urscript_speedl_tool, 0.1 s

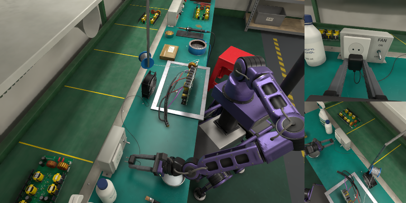R -72 780 352, -92 30 24, 25 0 97, 35. Camera 840, 1 75 66, 100 -1 0

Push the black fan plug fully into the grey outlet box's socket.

speedl(in_tool([0.029, 0.003, 0.059, 0.00, 0.00, 0.00]), a=5)
rq_move(255)
